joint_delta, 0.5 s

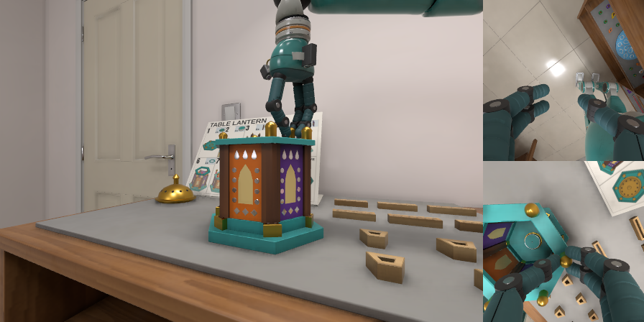R joints 129 84 -80 104 -74 99 -51, 496 -281 180, 12 -6 -99, 17 -98 8, 4, tips 0 -11 145, 12 10 146, -12 10 146. L joints 155 106 -91 122 -54 110 -37, 327 324 235, 0 0 -100, 0 -100 0, 35, tips 0 27 145, 12 -25 146, -12 -25 146. Torso joints 402. Base. Head -25 0. Camera 180 -37 122, 91 -42 0, -42 -91 0

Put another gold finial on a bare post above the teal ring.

R490502498508494489503496t500508496i500495498m500494497 L500500500500500500500501t500501500i500499500m500499500 B500500500
